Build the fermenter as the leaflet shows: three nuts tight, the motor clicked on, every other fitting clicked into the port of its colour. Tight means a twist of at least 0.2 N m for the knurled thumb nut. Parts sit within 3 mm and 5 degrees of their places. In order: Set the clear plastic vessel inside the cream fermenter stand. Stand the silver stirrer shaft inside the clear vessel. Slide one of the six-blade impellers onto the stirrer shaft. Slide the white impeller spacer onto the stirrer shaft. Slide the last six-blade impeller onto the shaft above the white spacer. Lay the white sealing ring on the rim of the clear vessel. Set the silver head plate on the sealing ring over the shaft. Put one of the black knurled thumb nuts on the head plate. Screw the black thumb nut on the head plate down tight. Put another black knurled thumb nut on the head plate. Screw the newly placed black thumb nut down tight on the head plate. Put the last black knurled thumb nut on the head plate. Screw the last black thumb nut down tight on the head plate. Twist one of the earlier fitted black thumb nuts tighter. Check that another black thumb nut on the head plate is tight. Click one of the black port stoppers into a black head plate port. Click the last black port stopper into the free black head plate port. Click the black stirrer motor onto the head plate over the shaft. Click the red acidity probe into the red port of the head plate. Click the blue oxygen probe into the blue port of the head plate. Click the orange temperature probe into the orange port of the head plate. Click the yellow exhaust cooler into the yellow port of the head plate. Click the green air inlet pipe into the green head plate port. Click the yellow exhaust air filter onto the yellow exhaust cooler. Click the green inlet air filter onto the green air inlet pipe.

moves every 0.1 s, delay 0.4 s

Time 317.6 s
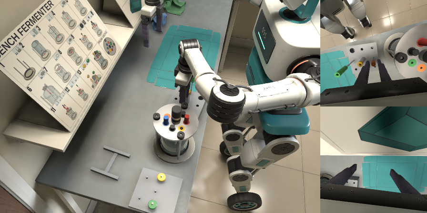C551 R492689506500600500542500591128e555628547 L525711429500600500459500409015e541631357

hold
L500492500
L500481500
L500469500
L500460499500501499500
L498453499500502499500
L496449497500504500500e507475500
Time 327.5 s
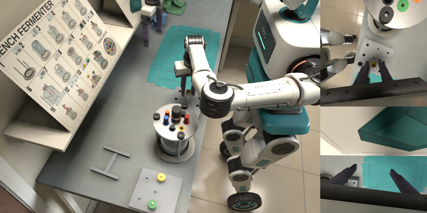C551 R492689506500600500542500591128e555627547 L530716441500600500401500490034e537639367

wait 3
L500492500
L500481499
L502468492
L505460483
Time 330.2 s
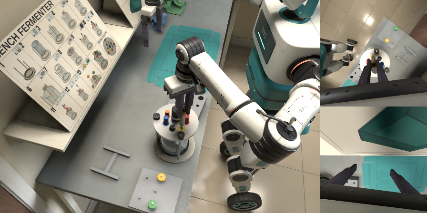C551 R492689506500600500542500591128e555628547 L518680385500600499410500457019e562627325

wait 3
L501501500501500500500
L501504501
L500505501501500500500
L500506500
L500506500
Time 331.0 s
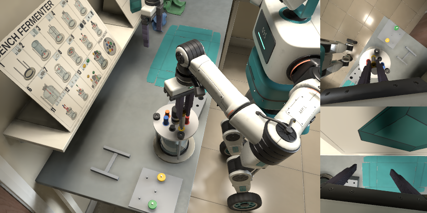C551 R492689506500600500542500591128e555628547 L518681385500600500410500457019e562628325

L500506500
hold
L500501500
hold
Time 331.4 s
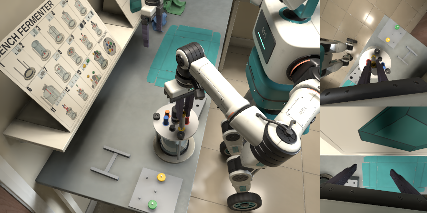C551 R492689506500600500542500591128e555628547 L519683385500600501410500457019e562629324

hold
L500503500
L500507500
L500509500
L500509500
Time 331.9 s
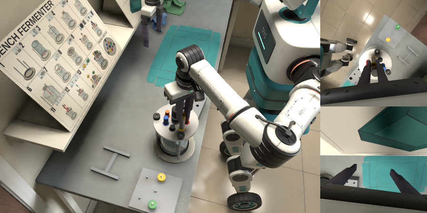C551 R492689506500600500542500591128e555628547 L519684385500600501410500457019e562629324

L500513500
L500516500
hold
hold
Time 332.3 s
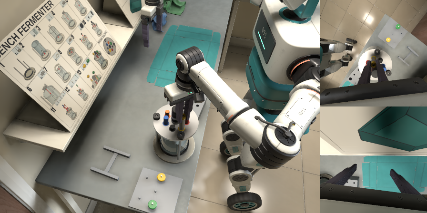C551 R492689506500600500542500591128e555627547 L519686385499600501410500457019e562630324

L501511500
L501507500
L501502500
L501498500
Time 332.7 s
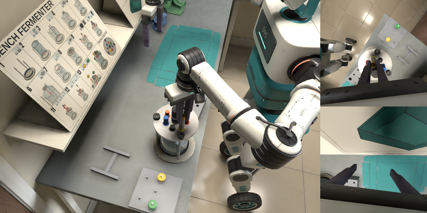C551 R493689506500600500542500591128e555628547 L519686385499600501410499457019e563630324

L501497500
hold
hold
hold
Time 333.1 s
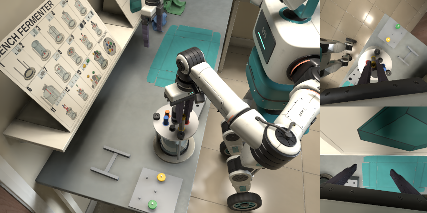C551 R492689506500600500542500591128e555628547 L519686385499600501410500457019e563631324

L500499500
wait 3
L500500500
hold
hold
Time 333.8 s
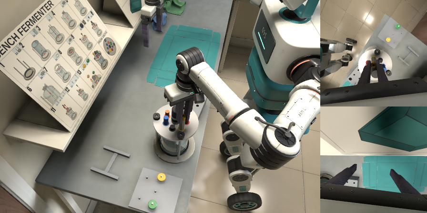C551 R492689506500600500542500591128e555628547 L519686385500600501410500457019e563630324

hold
L500500500500500500511
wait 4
L500495500
L500487501
L501479505
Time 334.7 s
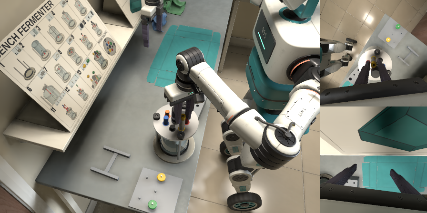C551 R492689506500600500542500591128e555628547 L519686385500600501410500457030e563630324

L503475510
L506481523500501500500
L509492538500502500500
L511502547500503500500
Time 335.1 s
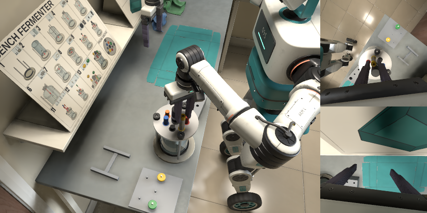C551 R492689506500600500542500591128e555628547 L519682385500600501410500457030e562629325

L512508550500504500500e478492530
L513512551500504500500
L513513551500504500500
L512514551501505499500
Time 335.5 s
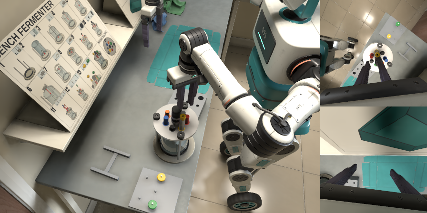C551 R492689506500600500542500591128e555628547 L522676397499600501409500459030e555625334

L512514550501504499500
L512513550500504500500
L512513550500504501500
L511513547501503500500
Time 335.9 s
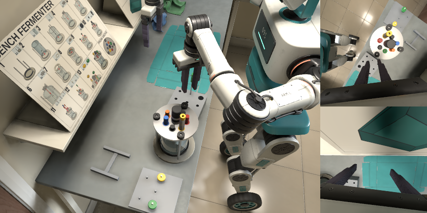C551 R492689506500600500542500591128e555628547 L528681420500600500406500465030e545623350

L509513540501502500500
L507512528
L504510516501501500500
L502506507
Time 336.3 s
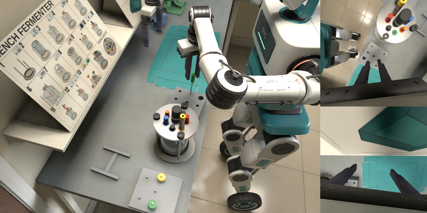C551 R492689506500600500542500591128e555628547 L533687442500600499404500471030e539624370

L500503503
hold
hold
hold
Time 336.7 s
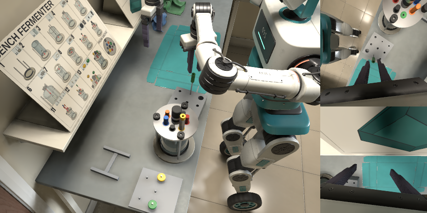C551 R492689506500600500542500591128e555628547 L536692453501600500404500473030e537626378

hold
hold
L500506498
L500513496499500501500
L500516497
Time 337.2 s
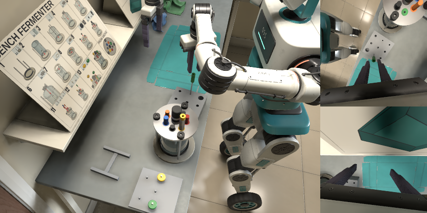C551 R492689506500600500542500591128e555628547 L536692453500600501404501473030e537626378

L500515499
L500511500
L500507500
hold
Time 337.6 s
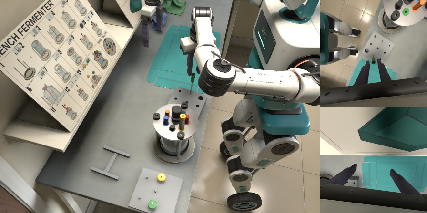C551 R492689506500600500542500591128e555628547 L536697452500600500404499473030e537628377

hold
L500500500500500500477
hold
hold
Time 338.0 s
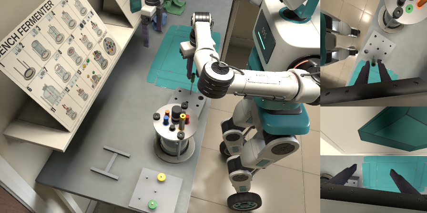C551 R492689506500600500542500591128e555628547 L536700452500600500404500473030e537630377

hold
hold
hold
hold
hold
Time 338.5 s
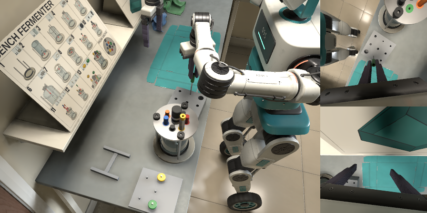C551 R492689506500600500542500591128e555628547 L536700452500600500404500473015e537630377

L500491500
L500481500
L500469499
L499460499e505477500
L494455495
L488454489
L483457478
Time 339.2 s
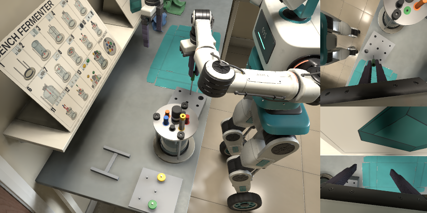C551 R492689506500600500542500591128e555628547 L536695452500600500404500473015e537626377

L481462468499501500500
L481467462499504500500e511483474
L482470459499508500500e515479472
L483473456498516500500e517480471
